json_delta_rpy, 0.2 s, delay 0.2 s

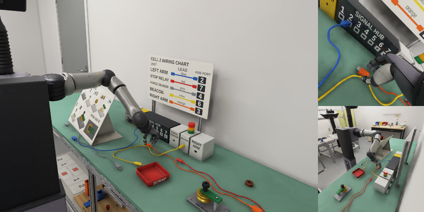R -33 -587 31, 19 3 -98, 14 -99 0, 26, tips 13 20 104, 18 58 106, 3 59 105, -11 59 103. Base. Camera -904 -38 585, 78 -54 -32, -56 -83 4

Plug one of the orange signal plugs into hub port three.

{"arm": {"position": {"x": -0.4, "y": 0.9, "z": -2.9}}}
